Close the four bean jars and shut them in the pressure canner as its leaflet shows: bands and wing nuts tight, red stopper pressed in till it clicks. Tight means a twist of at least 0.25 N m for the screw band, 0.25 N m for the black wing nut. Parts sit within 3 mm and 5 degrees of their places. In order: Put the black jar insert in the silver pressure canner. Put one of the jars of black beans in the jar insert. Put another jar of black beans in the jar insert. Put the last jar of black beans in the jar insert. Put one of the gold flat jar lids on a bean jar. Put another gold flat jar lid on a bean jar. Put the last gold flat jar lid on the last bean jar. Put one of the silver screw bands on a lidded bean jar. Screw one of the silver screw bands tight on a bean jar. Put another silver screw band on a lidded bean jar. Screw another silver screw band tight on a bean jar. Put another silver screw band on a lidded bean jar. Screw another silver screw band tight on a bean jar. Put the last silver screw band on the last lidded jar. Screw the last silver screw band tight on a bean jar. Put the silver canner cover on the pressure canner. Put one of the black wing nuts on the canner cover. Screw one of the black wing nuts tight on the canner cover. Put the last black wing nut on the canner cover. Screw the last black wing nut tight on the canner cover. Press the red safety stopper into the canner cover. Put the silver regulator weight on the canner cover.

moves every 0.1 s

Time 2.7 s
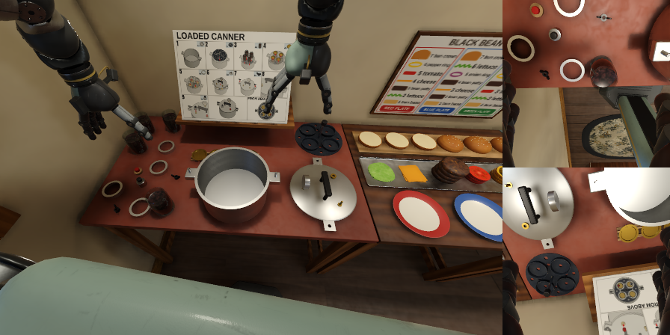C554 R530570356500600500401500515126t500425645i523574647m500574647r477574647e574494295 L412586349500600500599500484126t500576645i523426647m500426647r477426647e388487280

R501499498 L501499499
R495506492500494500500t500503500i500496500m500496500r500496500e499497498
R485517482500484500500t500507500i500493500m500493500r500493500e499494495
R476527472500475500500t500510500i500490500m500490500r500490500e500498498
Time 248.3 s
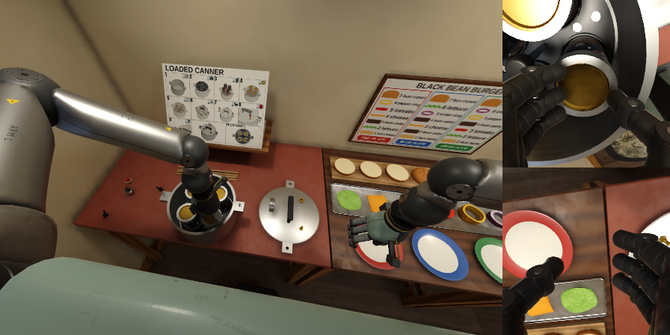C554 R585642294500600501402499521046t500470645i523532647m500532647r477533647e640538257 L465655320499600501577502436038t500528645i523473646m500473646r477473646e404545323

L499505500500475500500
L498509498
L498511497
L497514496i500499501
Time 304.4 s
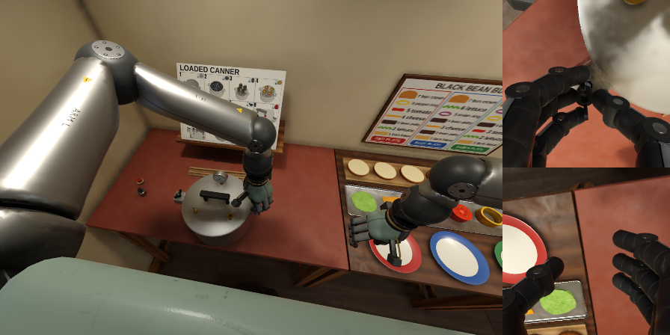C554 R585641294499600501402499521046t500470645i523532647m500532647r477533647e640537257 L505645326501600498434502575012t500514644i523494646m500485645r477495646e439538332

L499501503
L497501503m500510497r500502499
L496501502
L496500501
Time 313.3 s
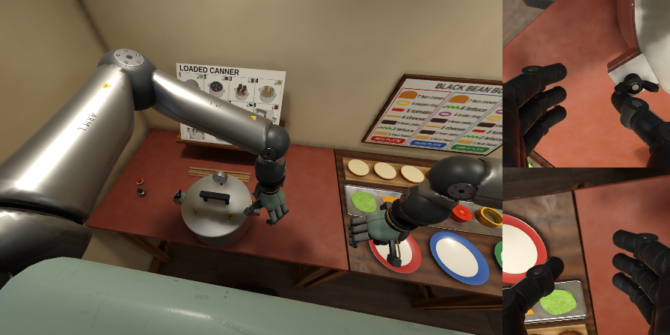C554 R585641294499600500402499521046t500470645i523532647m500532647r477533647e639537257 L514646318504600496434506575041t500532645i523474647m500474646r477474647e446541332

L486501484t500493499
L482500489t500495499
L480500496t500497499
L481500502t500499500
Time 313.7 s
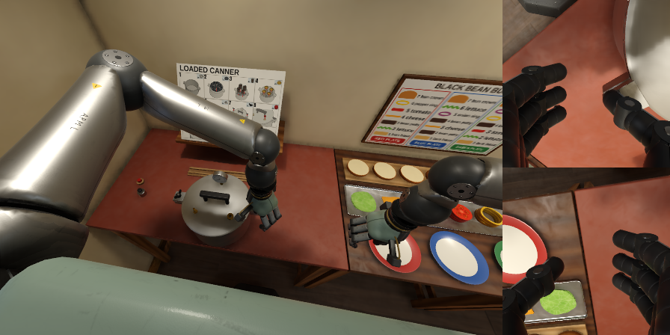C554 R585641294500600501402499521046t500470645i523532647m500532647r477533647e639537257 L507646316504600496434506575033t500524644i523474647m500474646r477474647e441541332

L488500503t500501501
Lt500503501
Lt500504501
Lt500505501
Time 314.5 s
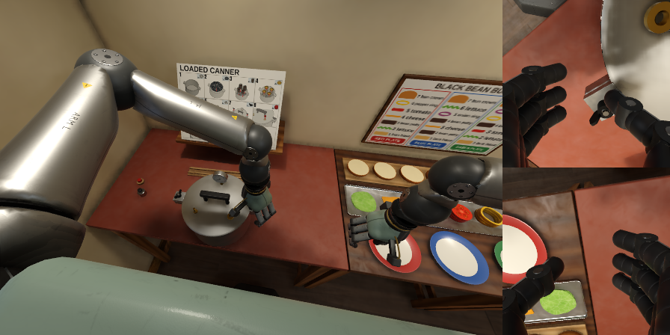C554 R585641294499600501402499521046t500470645i523532647m500532647r477533647e639537257 L504646319504600496434505575035t500526644i523474647m500474646r477474647e437541332

L500500516t500506501
L507500514t500505501
L512499510
L515499504t500502500
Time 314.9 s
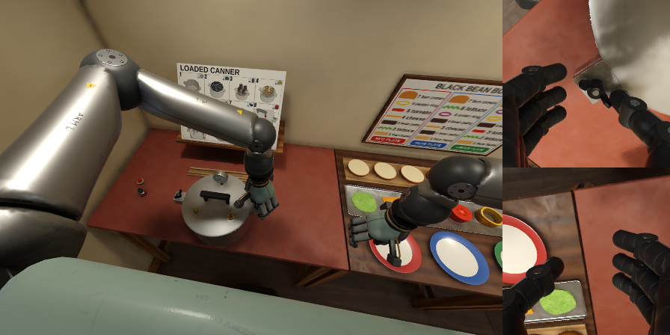C554 R585641294500600501402499521046t500470645i523532647m500532647r477533647e640537257 L508647325504600496434506575041t500532646i523474647m500474646r477474647e439541332

L516499499
L514499493t500498499
L511499489t500496499
L507500485t500495499e509500500
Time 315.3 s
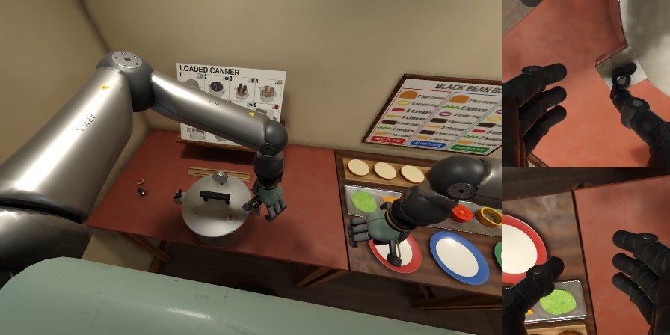C554 R585641294500600501402499521046t500470645i523532647m500532647r477533647e640537257 L514647322504600496434505575043t500534646i523474647m500474646r477474647e445542332

L502500482t500493499e505500500
L496499482t500492499e500501500
L489499483t500492499e495501500
L484500487t500493499e488500501
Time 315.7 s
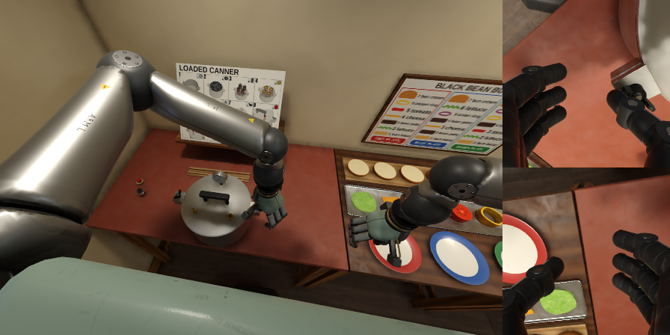C554 R585641294499600501402499521046t500470645i523532647m500532647r477533647e639537257 L513646317504600496434505575038t500529645i523474647m500474646r477474647e445541332

L481500492e487501500
L480500500e484500500
L482501506t500501500e484498500
L486501511t500503500
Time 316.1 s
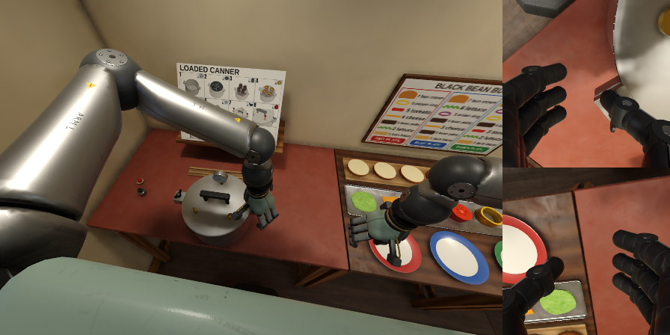C554 R585641294500600501402499521046t500470645i523532647m500532647r477533647e640537257 L505646317504600496434506575031t500522644i523474647m500474646r477474647e439541332

L491500515t500505501
L497500516t500506501
L502500515t500507501
L508500513t500507501
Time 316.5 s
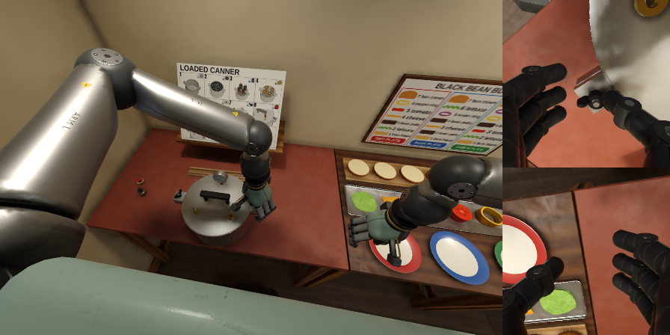C554 R585641294500600501402499521046t500470645i523532647m500532647r477533647e640537257 L505647323504600496434506575034t500525644i523474647m500474646r477474647e437540332

L513499510t500507501
L514499504
L511499499t500503501
L495500499501500500500
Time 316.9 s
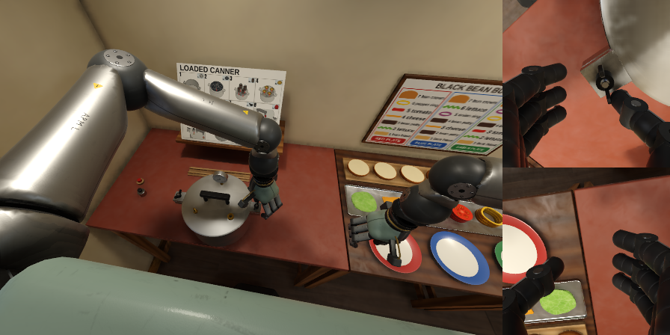C554 R585641294499600501402499521046t500470645i523532647m500532647r477533647e639537257 L510647325504600496434505575041t500533645i523474647m500474646r477474647e442541332

L480501501502500501500t500499500
L481501501502500501500t500497500
Lt500496500
hold
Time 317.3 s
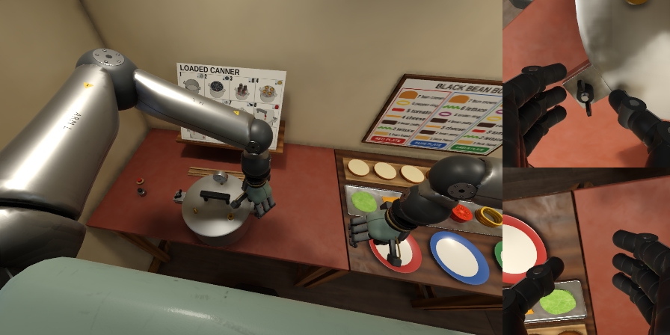C554 R585641294500600501402499521046t500470645i523532647m500532647r477533647e640537257 L505647326503600498434503575039t500531645i523474647m500474646r477474647e438541332

hold
hold
hold
L498500499500502500500t500496499i500504500m500503500r500504500
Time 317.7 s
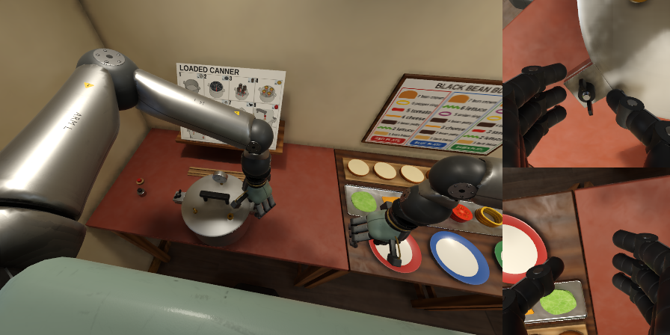C554 R585641294499600501402499521046t500470645i523532647m500532647r477533647e639537257 L504647326502600498434503575037t500528645i523474647m500474646r477474647e438541332

L498501499500504500500t500492499i500507500m500507500r500507500
L499501499500505500500t500489500i500510500m500510500r500510500
L500500499500507500500t500495500i500505500m500505500r500505500
L499499499500512500500t500495500i500505500m500505500r500505500e503494500
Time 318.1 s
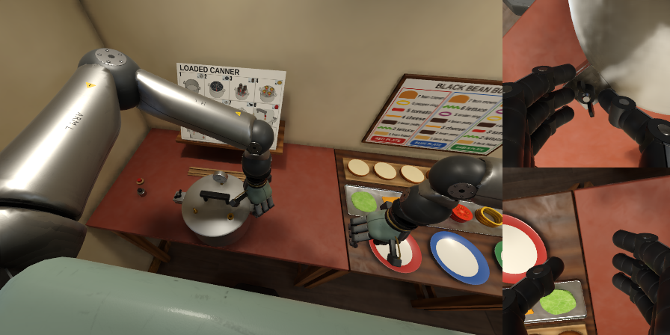C554 R585641294500600501402499521046t500470645i523532647m500532647r477533647e640537257 L505648326502600498442503581021t500520645i523482647m500481646r477482647e439541332

L499499500500517500500i500501500m500501500r500502500
L499499500500522500500t500492497i500504499m500504499r500504499
L499499499500527499500t500497500i500502500m500502500r500502500
L499499499500534499500t500496499i500503499r500502499
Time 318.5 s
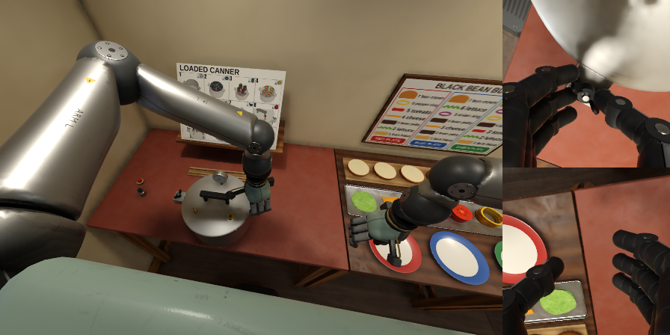C554 R585641294500600501402499521046t500470645i523532647m500532647r477533647e640537257 L505648326501600497476503597015t500516644i523485646m500484646r477485646e440538332

L499499499500541500500t500493498i500504499m500503499r500504499e510489499
L499500499500545500500
L499500498500546500500t500494498m500504499
L499499498500546500500t500496499e511488498
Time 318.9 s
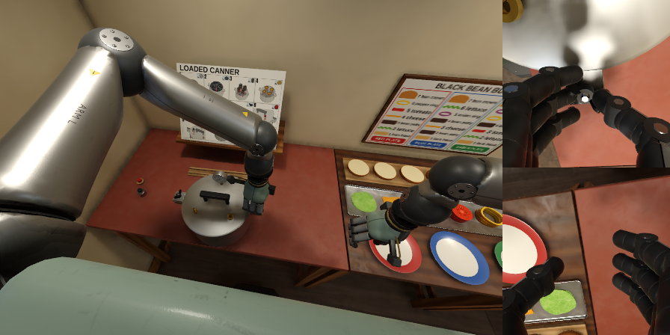C554 R585641294499600501402499521046t500470645i523532647m500532647r477533647e639537257 L505648326499600497542503591014t500515644i523488645m500484646r477488645e444533331

L498499498500546500500t500497499m500503499
L498499498500546500500t500498499i500499500m500503499r500499500e512488497
L498499498499546500500t500498499
L498499498499546500500m500502500r500499501e513487496
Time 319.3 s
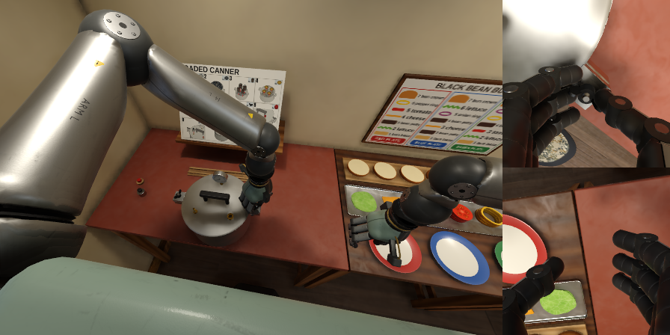C554 R585641294499600501402499521046t500470645i523532647m500532647r477533647e639537257 L505648326497600498590504543016t500517645i523487645m500484646r477488645e449527330

L499500498500547500500i500499501
L498500498500546499500t500496499m500503499e506496498
L498499498500545499500e500501500
L498499498500534500500
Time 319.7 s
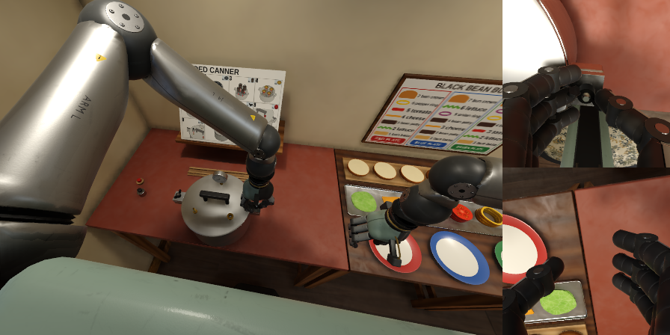C554 R585641294499600501402499521046t500470645i523532647m500532647r477533647e639537257 L505647326497600500598503480017t500517645i523486646m500483647r477487646e452524329

L498500499500484500500i500501500e501501500
hold
hold
Lt500496499m500502500
hold
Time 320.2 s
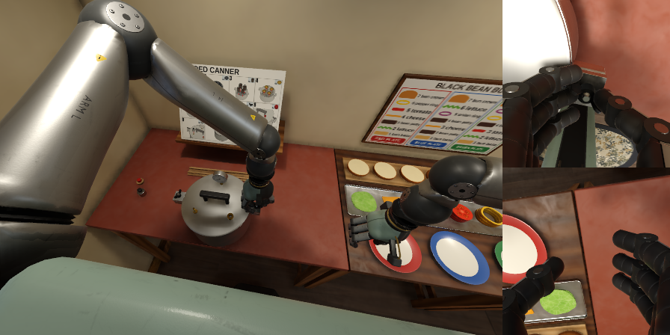C554 R585641294499600501402499521046t500470645i523532647m500532647r477533647e639536257 L505647326497600499600503499014t500516645i523487646m500485646r477487646e452524329

L498490500t500498500m500501500
L498473500t500501500m500500499
L489461502500499500500i500499500m500499500r500499500
L475457507500498500500t500504500i500496500m500496500r500495500
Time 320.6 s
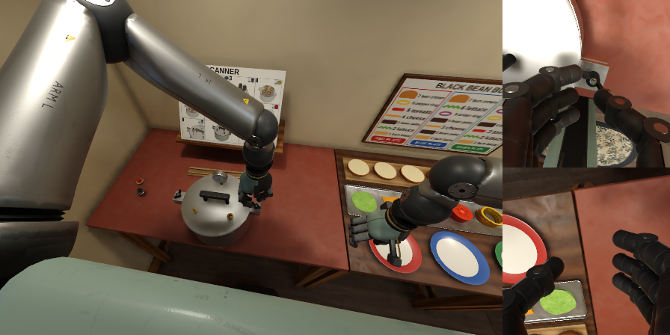C554 R585641294499600501402499521046t500470645i523532647m500532647r477533647e639536257 L501635327497600500600503500014t500516645i523487646m500485646r477487646e447517327

L461468512500498501500t500507500i500492500m500493500r500492500
L450485517500497501500t500508500i500491500m500492500r500491500e452495495
L445499519500497501500m500495500e446511498
L443505519499497501500e444521497
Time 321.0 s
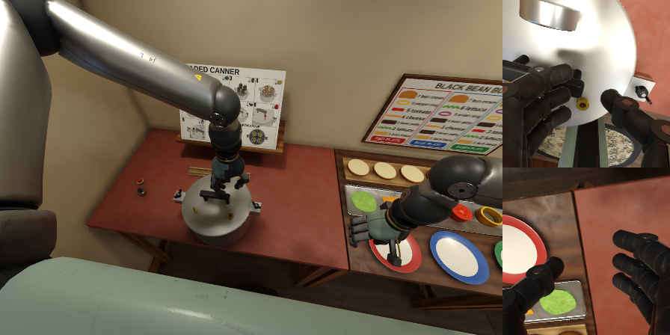C554 R585641294499600501402499521046t500470645i523532647m500532647r477533647e640537257 L483630334496600500600504504028t500523645i523479646m500478646r477479646e426514325

L443506519500497501500e445525493
L444507518500497501500e449524489
L444506518500497501500e455522486
L444506518501496502500
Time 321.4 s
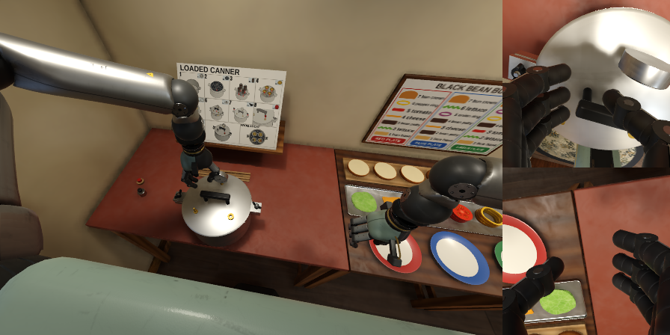C554 R585641294500600501402499521046t500470645i523532647m500532647r477533647e640537257 L458633342495600499600505509030t500525645i523478646m500477646r477477646e402524319

L443506518501496502500
L445506519500497501500e468515482
L445506519500497501500
L444506519500497501500
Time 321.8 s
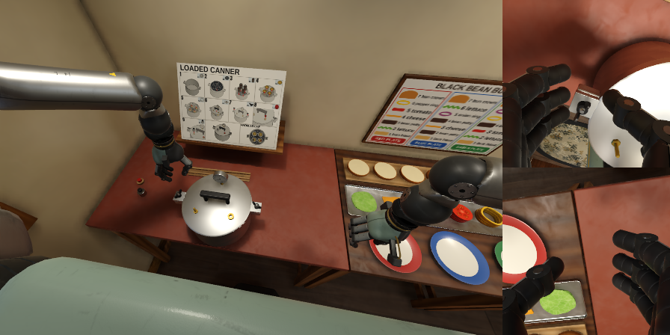C554 R585641294500600501402499521046t500470645i523532647m500532647r477533647e640537257 L430636352494600498599507514030t500525645i523478646m500477646r477477646e388529311

L444505519501497501500
L445506518501496502500
L445506519500496502500e489513492
L444506519500497501500e492512494
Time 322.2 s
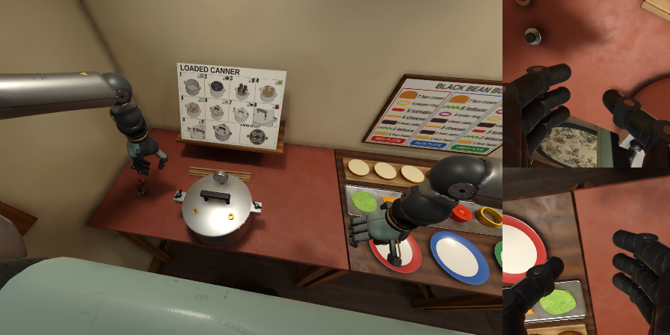C554 R585641294500600501402499521046t500470645i523532647m500532647r477533647e640537257 L406639361492600498598508520030t500525645i523478646m500477646r477477646e380534305

L445509518500497501500
L446512519501497502500e500513502
L449519517501497502500e503519506
L452528516500497501500
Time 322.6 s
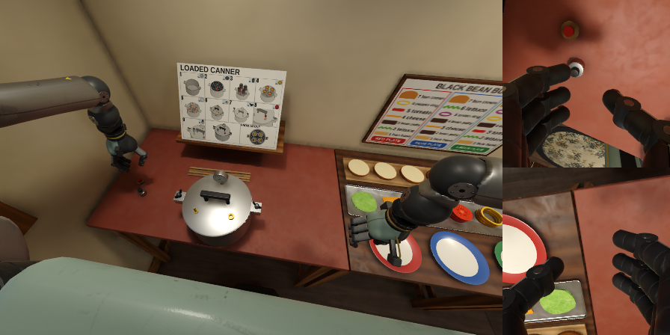C554 R585641294500600501402499521046t500470645i523532647m500532647r477533647e640537257 L384645368491600497597509524030t500525645i523478646m500477646r477477646e380540305

L461537514500497501500e515528516
Re499501502 L471546510e519535516
L482546506501499501500
L492539502
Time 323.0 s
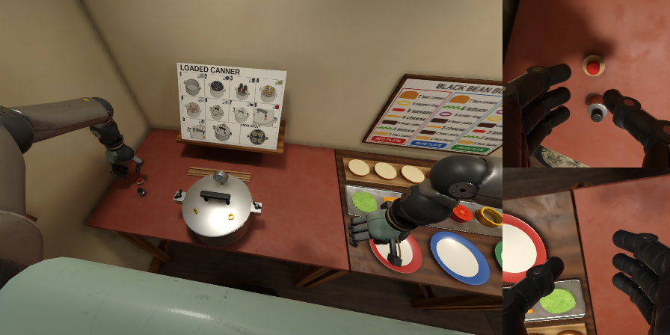C554 R585641294500600501402500521046t500470645i523532647m500532647r477533647e640536257 L370666373490599496596510527030t500525645i523477646m500477646r477477646e387553312

L498527499
L501510499
hold
hold
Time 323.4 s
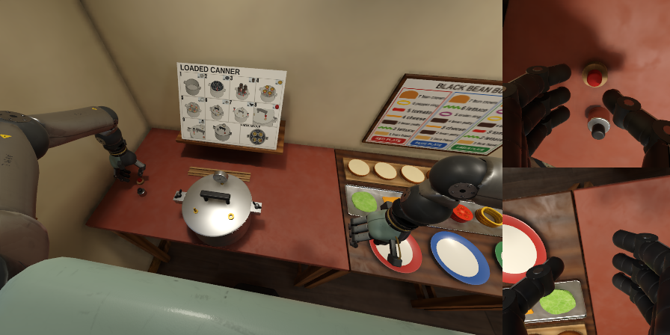C554 R585641294500600501402500521046t500470645i523532647m500532647r477533647e640536257 L370671373490599497596510527030t500525645i523477646m500477646r477477646e390558313

hold
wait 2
L503499499
L503498498
hold
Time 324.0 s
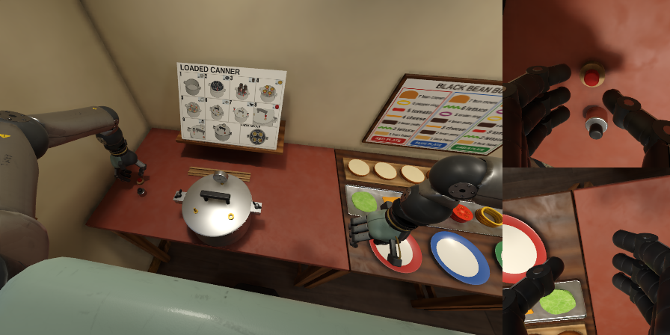C554 R585641294500600501402500521046t500470645i523532647m500532647r477533647e640536257 L370671374490599497596510527030t500525645i523477646m500477646r477477646e389558313

hold
hold
L501509500t500498500i500502500m500502500r500502500
L502519500t500497499i500501500m500501500r500501500
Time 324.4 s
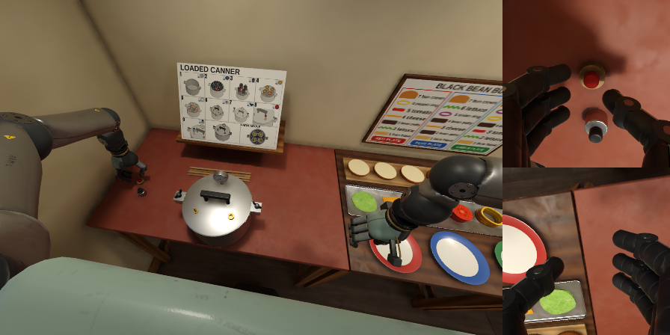C554 R585641294500600501402500521046t500470645i523532647m500532647r477533647e640536257 L371673374490599497596510527029t500524645i523478646m500478646r477478646e390559314

L502522500t500499500
L501518499t500498500i500501500r500501500
L500510499t500495499i500503500m500502500r500503500
Lt500500501i500500501m500499500r500501500
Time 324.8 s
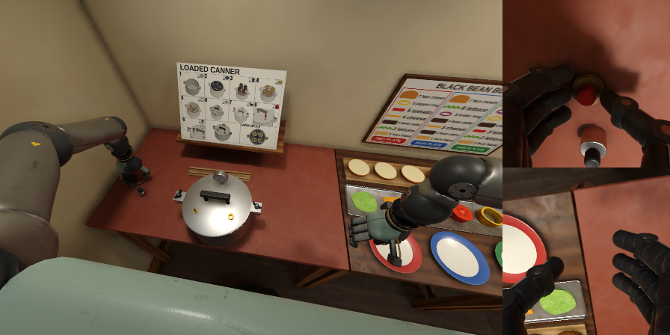C554 R585641294500600501402500521046t500470645i523532647m500532647r477533647e640536257 L371680374490599497596510527025t500521644i523480646m500479646r477480646e395565315

L500499498t500497499i500502500m500502500r500502500
Lt500502500i500499500m500500501r500499500
Lt500501500
Lt500502501
L501499499t500498501i500504500m500503500r500503500
Lt500496500m500506499r500505500
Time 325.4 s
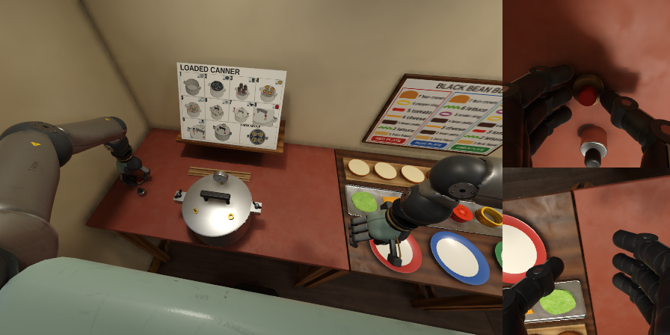C554 R585641294500600501402500521046t500470645i523532647m500532647r477533647e640536257 L371680374490599497596510527025t500522645i523480646m500479647r477480646e395565315

Lt500495500i500505500
L500499498t500495500i500505500m500506500r500505500
Lt500495500i500505500r500504500
Lt500499500i500501500m500499500r500501500
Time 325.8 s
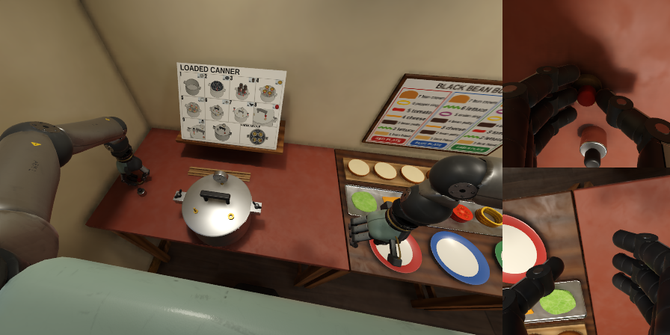C554 R585641294500600501402500521046t500470645i523532647m500532647r477533647e640536257 L371680374490599497596510527016t500518645i523485647m500485647r477485646e395565315

Lt500497498i500500499m500501499r500500499
Lt500494497i500501499m500503498r500501499
Lt500493497i500502499m500505498r500502499
Li500503499m500506498r500503499
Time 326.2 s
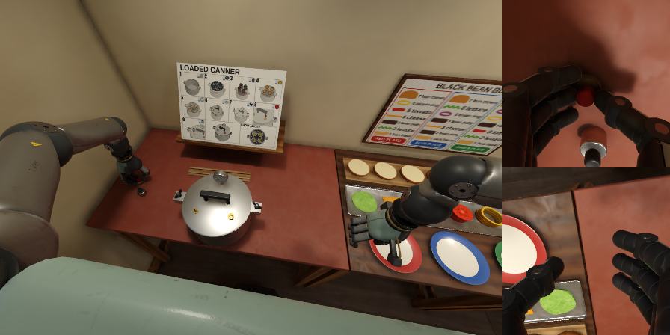C554 R585641294500600501402500521046t500470645i523532647m500532647r477533647e640536257 L371680374490599497596510527014t500515644i523487646m500484646r477486646e395566315

hold
hold
Lm500507498r500501500
L500499498
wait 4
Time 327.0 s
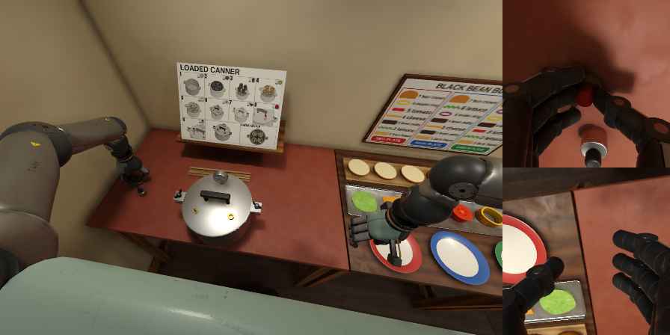C554 R585641294500600501402500521046t500470645i523532647m500532647r477533647e640536257 L371680374490599497596510527013t500515644i523489645m500484646r477489645e395565315

L501495498
L501491498
L500490499
L500490499
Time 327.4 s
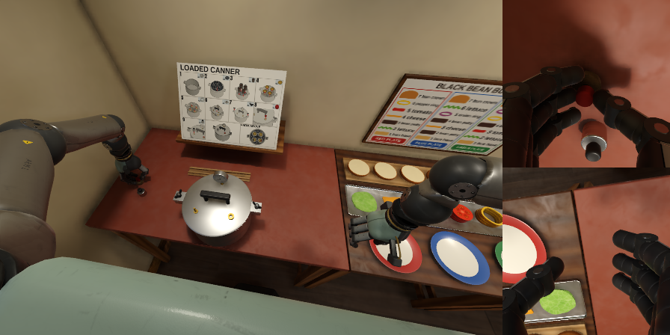C554 R585641294500600501402500521046t500470645i523532647m500532647r477533647e640536257 L371678374490599497596510527013t500515644i523489645m500484646r477489645e393563314

hold
hold
hold
L503480498
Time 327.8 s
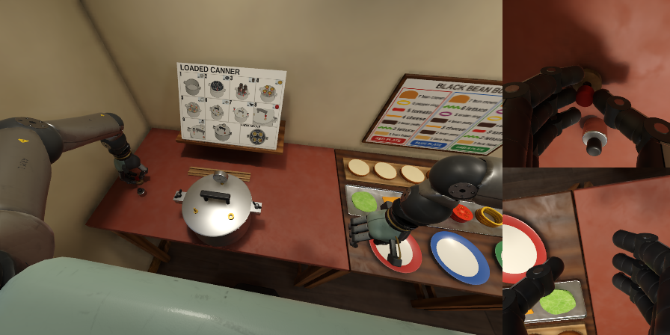C554 R585641294500600501402500521046t500470645i523532647m500532647r477533647e640536257 L371677374490599497596510527013t500515644i523489645m500484646r477489645e393562314

L506462495
L515452490
L525451484
L537456479
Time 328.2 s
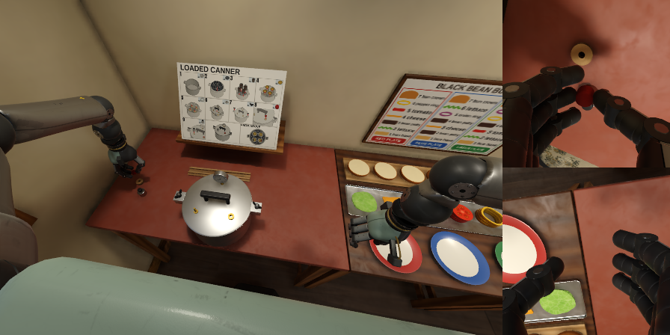C554 R585641294500600501402500521046t500470645i523532647m500532647r477533647e640536257 L377658370490599498596510527013t500515644i523489645m500484646r477489645e382548307

L544466475
L550475473
L552482472
L552485471499499500500
